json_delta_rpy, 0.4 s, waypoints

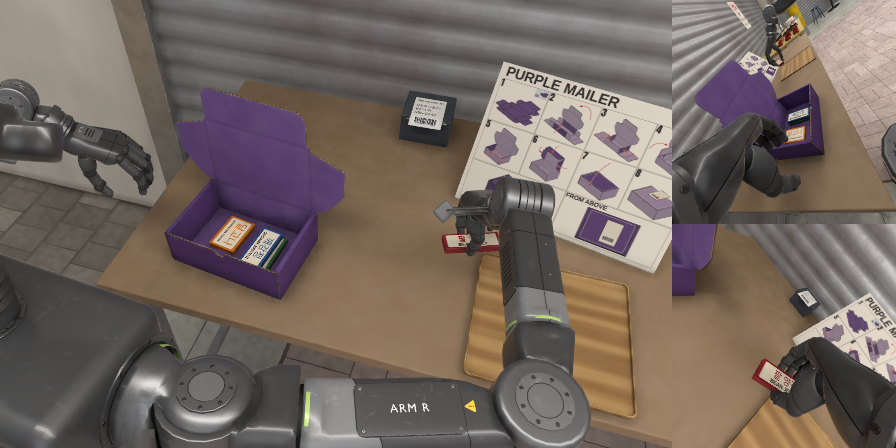R 551 -416 912, 1 0 -100, 90 43 1, 28, tips 15 24 124, 22 67 126, 4 67 125, -12 67 122, -28 63 109. L 416 194 949, 6 -17 -98, -34 92 -18, 52, tips 15 -13 124, 21 -80 125, 4 -80 125, -12 -81 121, -28 -83 109. Base. Camera -135 -420 1651, 64 23 -74, 35 -94 1

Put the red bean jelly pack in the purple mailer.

{"right": {"position": {"x": -47.4, "y": 143.8, "z": 12.7}, "rotation": {"roll": 0.6, "pitch": 0.2, "yaw": 26.1}, "grip": 0.13, "thumb": {"thumb_x": 1.2, "thumb_y": 35.9, "thumb_z": -14.0}, "index": {"index_x": -1.3, "index_y": -21.4, "index_z": -7.8}, "middle": {"middle_x": 0.6, "middle_y": -11.8, "middle_z": -4.1}, "ring": {"ring_x": -0.3, "ring_y": -5.4, "ring_z": -1.8}, "little": {"little_x": -0.1, "little_y": 0.8, "little_z": 0.0}}, "left": {"position": {"x": 0.1, "y": 0.1, "z": 0.1}, "thumb": {"thumb_x": 0.1, "thumb_y": -0.1, "thumb_z": 0.0}, "index": {"index_x": 0.0, "index_y": -0.2, "index_z": 0.0}, "middle": {"middle_x": 0.0, "middle_y": 0.3, "middle_z": 0.2}, "ring": {"ring_x": 0.0, "ring_y": -0.2, "ring_z": 0.0}, "little": {"little_x": 0.0, "little_y": -0.2, "little_z": 0.0}}, "base": {"forward": 0.0, "left": 0.1, "turn_left": 0.0}}
